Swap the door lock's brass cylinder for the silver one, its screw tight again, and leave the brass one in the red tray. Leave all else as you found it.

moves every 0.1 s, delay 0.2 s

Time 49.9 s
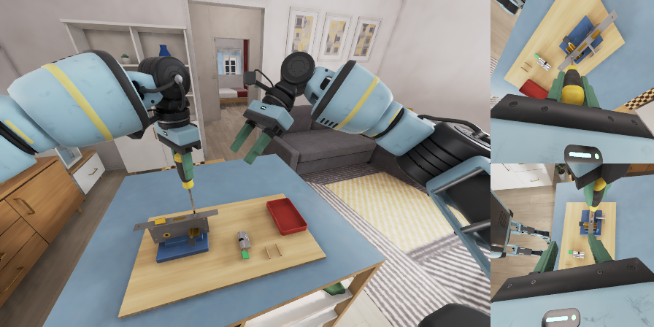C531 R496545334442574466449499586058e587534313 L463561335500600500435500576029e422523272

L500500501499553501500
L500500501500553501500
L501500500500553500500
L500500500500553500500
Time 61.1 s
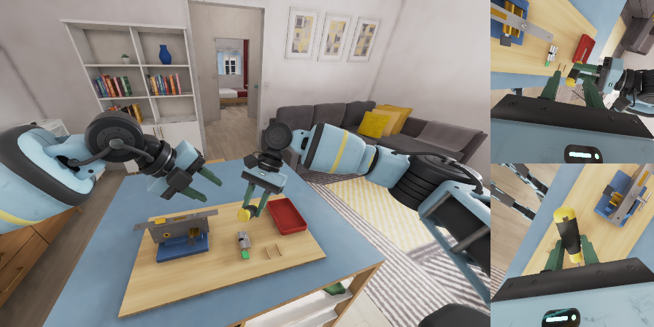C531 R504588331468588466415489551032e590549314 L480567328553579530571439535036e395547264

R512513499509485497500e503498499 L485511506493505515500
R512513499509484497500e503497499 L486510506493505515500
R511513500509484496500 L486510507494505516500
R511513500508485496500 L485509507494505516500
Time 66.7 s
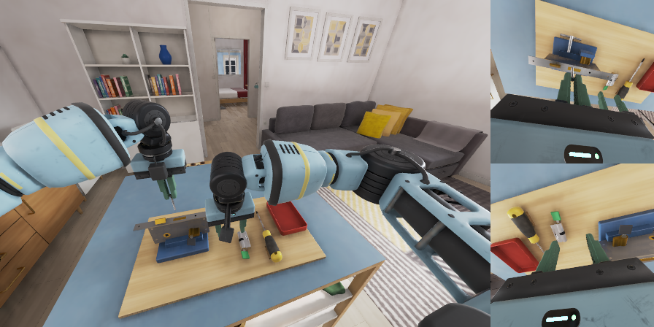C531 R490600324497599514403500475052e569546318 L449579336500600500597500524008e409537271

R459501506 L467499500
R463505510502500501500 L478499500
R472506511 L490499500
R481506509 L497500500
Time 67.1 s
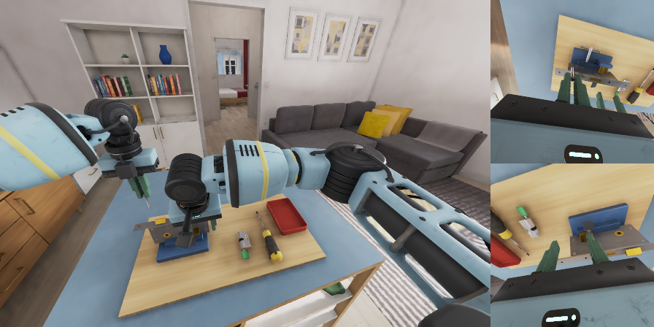C531 R468598325494597523403500475052e550544317 L430578336501600500597499524008e401537266

R491504505
hold
hold
hold
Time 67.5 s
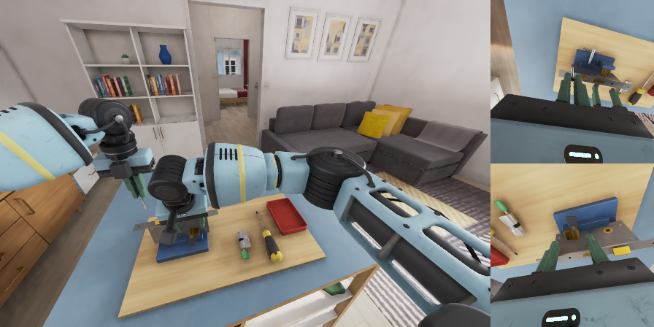C531 R461600328494597523403500475052e541546315 L428578336500600500597500524008e400537266

hold
R500506501500499500500
R501513502500498500500
R501518503
R500518504
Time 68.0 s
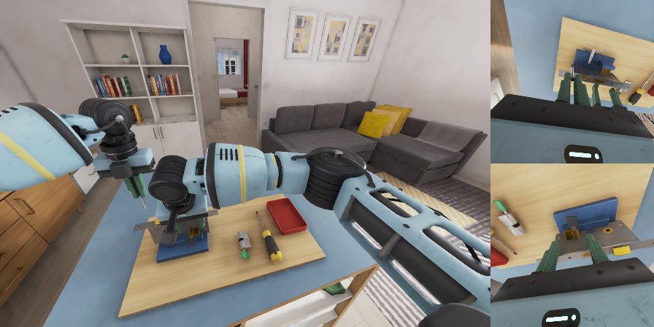C531 R461601328494597524403500474052e541547315 L428578336500600500597500524008e400537266

R499516503e497505500
R498513503 Le500495499
R499507502
hold
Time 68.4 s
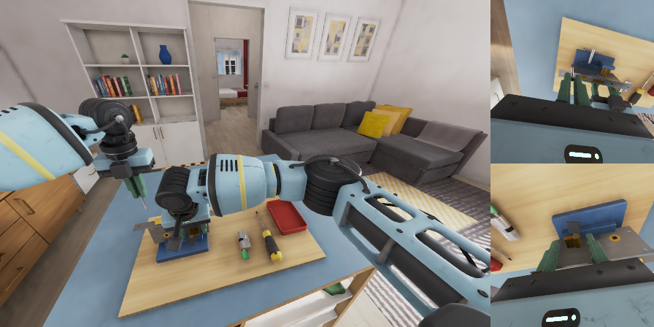C531 R461609329493597523404500473052e541550315 L428578336500600500597500524008e400537266

R501502500
hold
R500500500500500500460
R500500500500500500460
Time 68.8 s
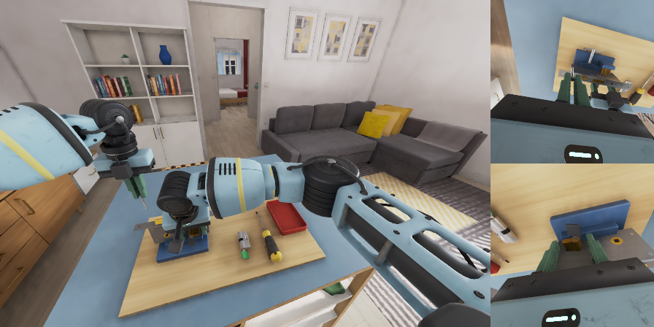C531 R460611330493597524404500473052e541551315 L428579336500600500597500524008e400536266

R500500500500500500460
R500500500500500500462
hold
hold
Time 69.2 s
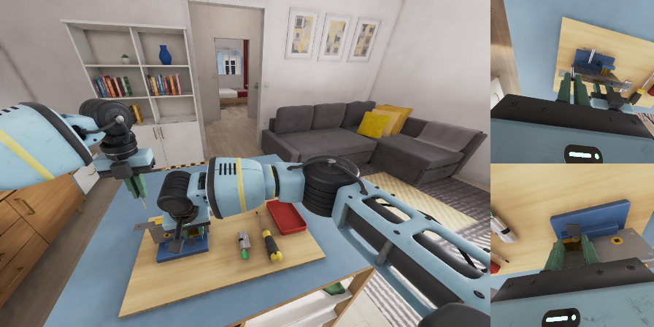C531 R460611330493597524404500473033e541551315 L428579336500600500597500524008e399536266

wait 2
R500500498
R501500496
R502500495
R502500495
R501500495
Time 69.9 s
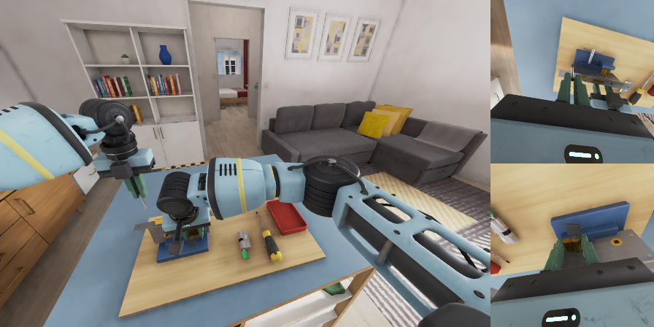C531 R461611329493597524404500473032e541551315 L428579336500600500597500524008e400536265

R501500494
R501500494
R501500495
R502500495
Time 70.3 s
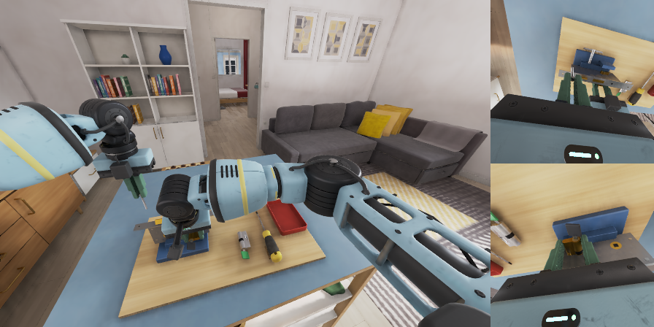C531 R461611327493597524404500473032e542551315 L428579336500600500597500524008e399536265

R502500494
R501500494
R501500495
R501500494
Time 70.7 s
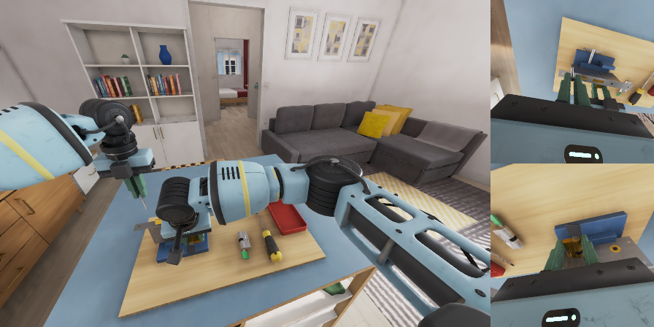C531 R462611324493597524404500473032e543551315 L428579336500600500597500524008e399536265

R502500494
R502500495
R502500495
R501500495
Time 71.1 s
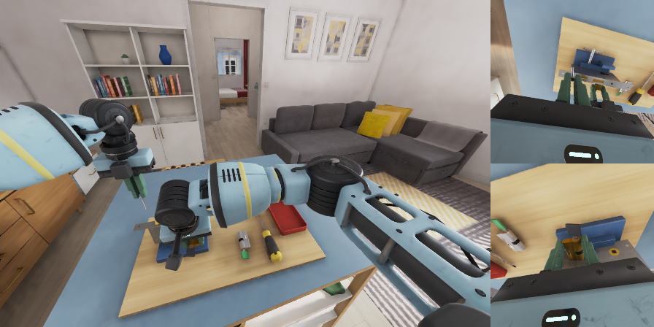C531 R463611322493597524404500473032e543551315 L428579336500600500597500524008e399536266

R501499495
R501499496
hold
hold
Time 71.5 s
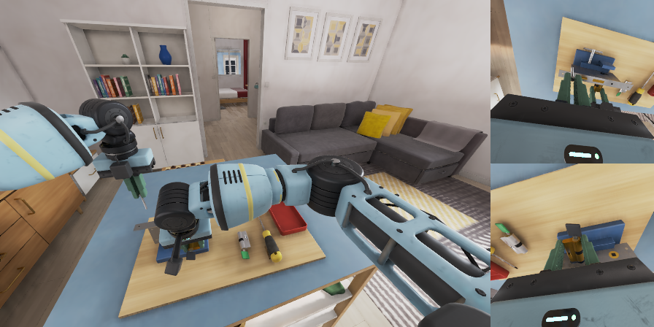C531 R463611320493597523404500473032e543551315 L428579336500600500597500524008e400536265

hold
R509496500
R521493501
R533490504
R542489508e542492506
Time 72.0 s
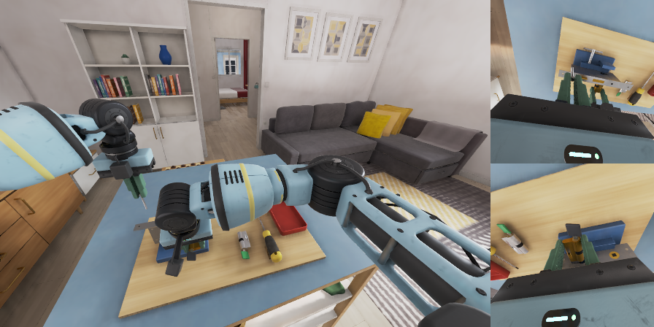C531 R465611320494597523404500473032e545551316 L428579336500600500597500524008e400536265

R547490513e548491504
R549493517e549495500
R547496523e547497497
R545500526e545499495
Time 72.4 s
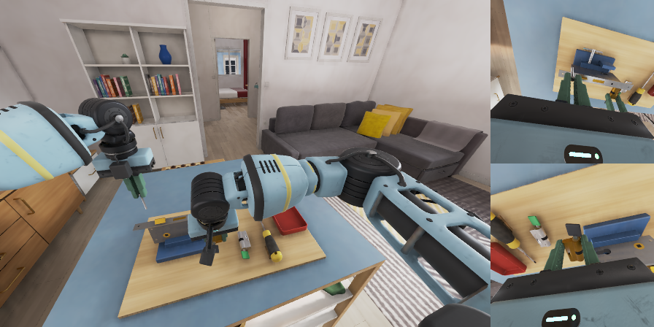C531 R482606323493597524404500473032e562548318 L428578336500600500597500524008e399536265

R544502526499500499500e542501493
R545499528e542500490
R544500528e538501489
R545501528e535502488
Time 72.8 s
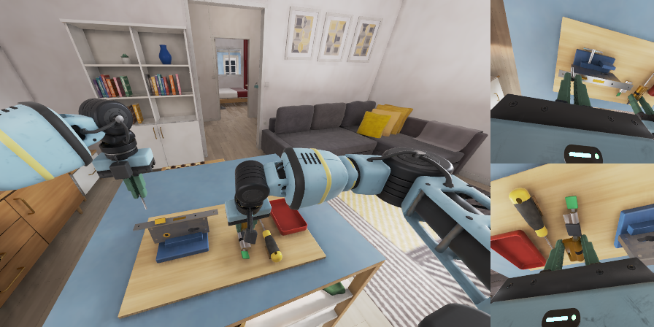C531 R502606334493597523404500473032e583547316 L428578336500600500597500524008e399536265

R544500527e532501487
R543500527e530500486
R541507526e524503488
R536511524
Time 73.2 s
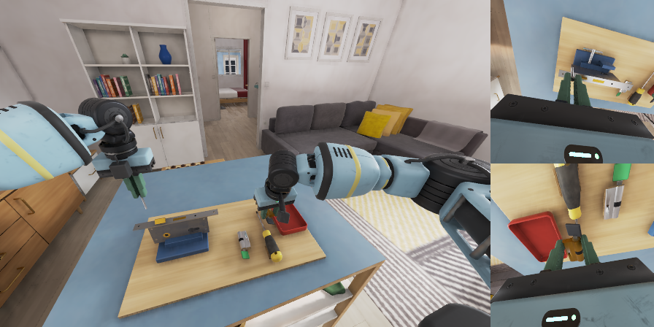C531 R521606346493597523404500473032e599548311 L428578336500600500597500524008e399536265

R526512518
R515510512
R507507506
hold
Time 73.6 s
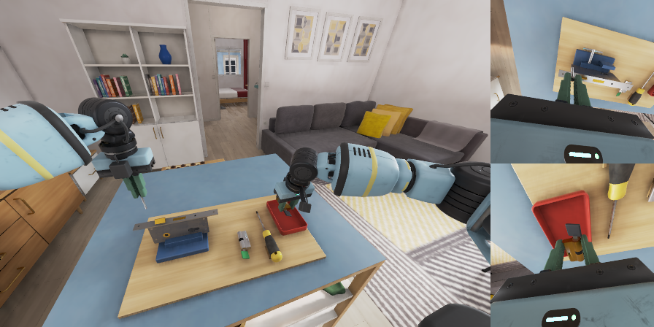C531 R537610357493597523404500473032e607550306 L428578336500600500597500524008e399536265

hold
hold
hold
R497505499
R495511498501500499500
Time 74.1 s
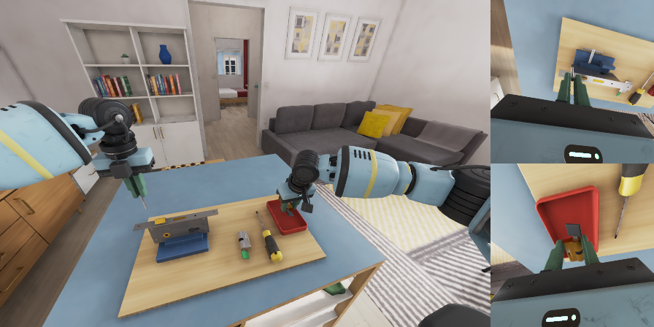C531 R539612358494597523404500473032e608551306 L428578336500600500597500524008e400536265

R496516498
R498517499
R500515500
R500512500
